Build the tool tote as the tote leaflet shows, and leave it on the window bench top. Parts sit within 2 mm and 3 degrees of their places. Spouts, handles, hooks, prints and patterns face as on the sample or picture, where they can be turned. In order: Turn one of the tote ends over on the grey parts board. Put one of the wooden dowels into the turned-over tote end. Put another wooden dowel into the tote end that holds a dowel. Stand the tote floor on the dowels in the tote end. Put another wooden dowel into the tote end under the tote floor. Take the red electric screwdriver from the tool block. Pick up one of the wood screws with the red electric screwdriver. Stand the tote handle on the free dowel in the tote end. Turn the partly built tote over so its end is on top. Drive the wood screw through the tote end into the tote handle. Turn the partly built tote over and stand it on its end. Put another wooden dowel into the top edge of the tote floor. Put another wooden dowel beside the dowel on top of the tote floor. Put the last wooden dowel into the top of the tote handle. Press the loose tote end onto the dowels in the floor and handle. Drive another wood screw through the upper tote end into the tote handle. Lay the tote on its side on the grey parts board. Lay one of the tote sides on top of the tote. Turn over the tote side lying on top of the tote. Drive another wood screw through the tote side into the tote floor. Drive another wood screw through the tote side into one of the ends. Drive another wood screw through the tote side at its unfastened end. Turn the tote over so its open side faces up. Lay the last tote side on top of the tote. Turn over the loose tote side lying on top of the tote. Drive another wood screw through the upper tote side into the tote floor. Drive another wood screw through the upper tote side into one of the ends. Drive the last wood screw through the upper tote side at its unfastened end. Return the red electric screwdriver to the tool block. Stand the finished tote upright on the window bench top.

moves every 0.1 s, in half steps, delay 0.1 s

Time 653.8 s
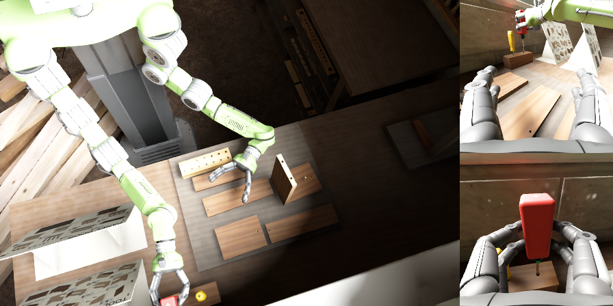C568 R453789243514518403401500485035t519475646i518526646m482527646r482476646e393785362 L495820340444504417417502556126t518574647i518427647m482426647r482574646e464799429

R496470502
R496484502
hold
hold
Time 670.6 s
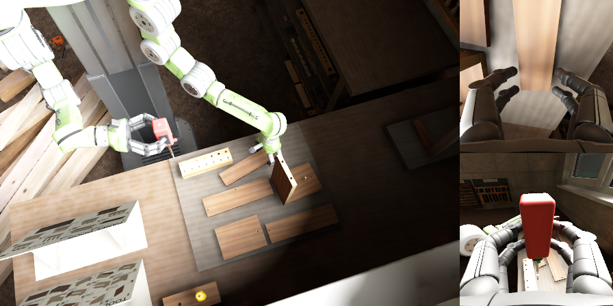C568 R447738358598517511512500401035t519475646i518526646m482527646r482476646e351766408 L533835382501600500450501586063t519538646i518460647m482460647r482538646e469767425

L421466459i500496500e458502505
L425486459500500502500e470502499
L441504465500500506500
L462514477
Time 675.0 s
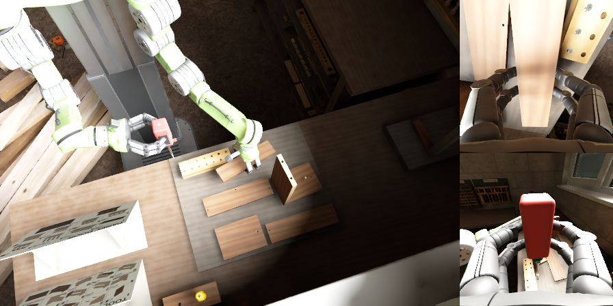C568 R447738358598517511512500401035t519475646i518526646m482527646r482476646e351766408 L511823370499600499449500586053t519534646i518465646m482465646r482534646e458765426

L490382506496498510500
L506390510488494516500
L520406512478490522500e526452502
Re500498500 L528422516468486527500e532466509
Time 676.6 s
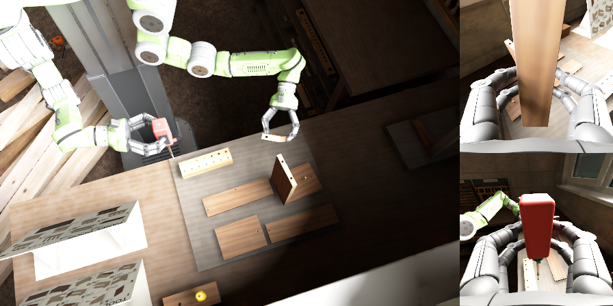C568 R447738358598517511512500401035t518475646i518526646m482527646r482476646e351766408 L540780375486543411405518524053t519534646i518465646m482465646r482534646e472757438

L554524489464456513500
L552528485466454513500
L550534479468456511500
L551540471470460509500
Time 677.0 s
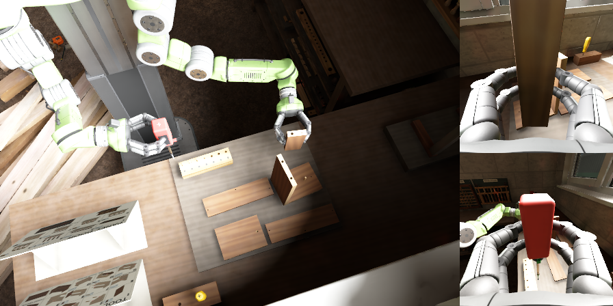C568 R447738358598517511512500401035t518475646i518526646m482527646r482476646e351766408 L554784372513518402401509489053t519534646i518465646m482465646r482534646e469764439

L549544467476466508500
L545544465486476504500
L537538467492486502500
L527530468496494500500
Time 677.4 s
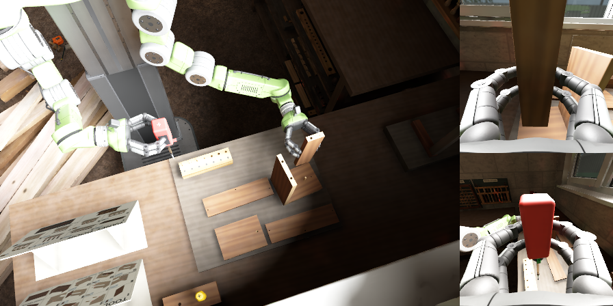C568 R447738358598517511512500401035t518475646i518526646m482527646r482476646e351766408 L566793366535502406406499465053t519534646i518465646m482465646r482534646e471768436

L517526470500498498500
L514522474
L510516480500500498500
L506510486
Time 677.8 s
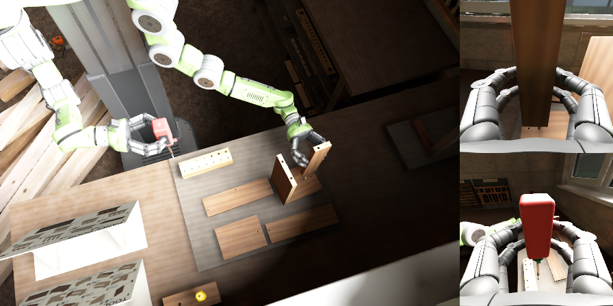C568 R447738358598517511512500401035t518475646i518526646m482527646r482476646e351766408 L572799360538500407407499462053t519534646i518465646m482465646r482534646e479768433

L502506492
hold
hold
hold
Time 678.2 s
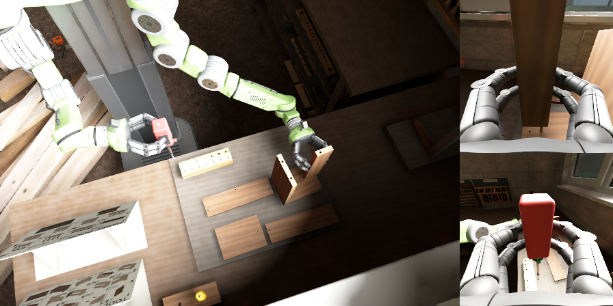C568 R447738358598517511512500401035t518475646i518526646m482527646r482476646e351766408 L573802358538500407407499462053t519534646i518465646m482465646r482534646e482768432

hold
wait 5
L496498502500498498500
L496500502
L496502502
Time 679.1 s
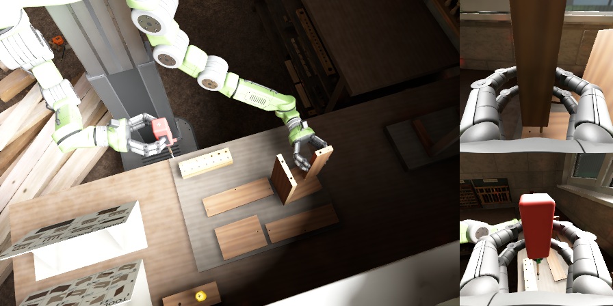C568 R447738358598517511512500401035t518475646i518526646m482527646r482476646e351766408 L573802358538500407407500462053t519534646i518465646m482465646r482534646e481768432

L496504500500498498500
L494508500
L494508500
L496508502
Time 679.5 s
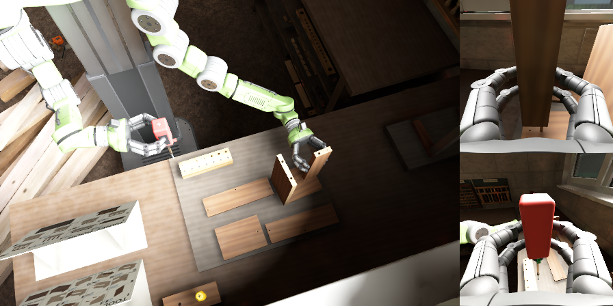C568 R447738358598517511512500401035t518475646i518526646m482527646r482476646e351766408 L573803358539500408408501461053t519534646i518465646m482465646r482534646e481769432

L498510502
L498512502
L496516502
L498520502
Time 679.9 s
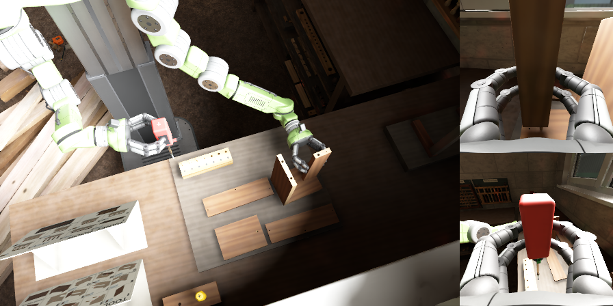C568 R447738358598517511512500401035t518475646i518526646m482527646r482476646e351766408 L573805358539499408408501461053t519534646i518465646m482465646r482534646e482769431

L498524502502500500500
L496526502
L496530502
L496534502
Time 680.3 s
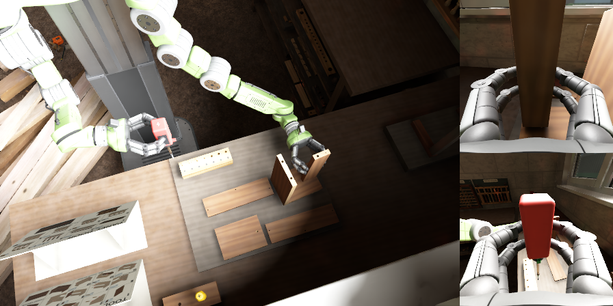C568 R446738358598517511512500401035t518475646i518526646m482527646r482476646e351766408 L573809358539499408408501461053t519534646i518465646m482465646r482534646e485769431

L496536502
L496536502
L496540502
L496542502
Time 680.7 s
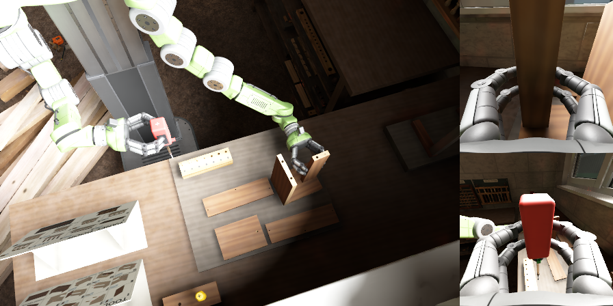C568 R446738358598517511512500401035t518475646i518526646m482527646r482476646e351766408 L573811358539498408408501461053t519534646i518465646m482466646r482534646e488768430

L496544502
L496544502
hold
hold
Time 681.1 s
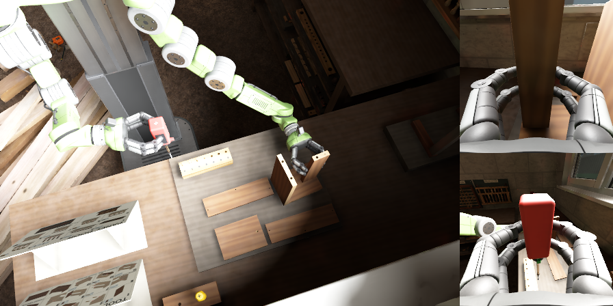C568 R445738359598517511512500401035t518475646i518526646m482527646r482476646e351766408 L573811358539497408408502461053t520534646i518465646m482466646r482534646e490767429

hold
hold
hold
hold
